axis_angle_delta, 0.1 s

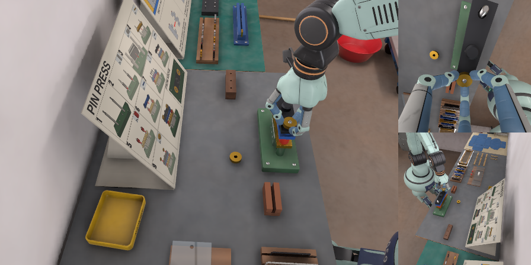R 354 -106 142, 0 0 -100, -100 -7 0, 23, tips 0 -20 146, 17 10 146, -16 10 146. Base. Camera 356 408 689, 25 -58 -78, -92 -39 0

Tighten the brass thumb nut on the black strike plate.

position: 0.0 0.0 0.1; rotation: -0.02 -0.03 -1.00 10.3; gripper: 1.0; thumb: 0.0 0.1 0.0; index: -0.2 -0.1 -0.1; middle: 0.2 -0.1 -0.1
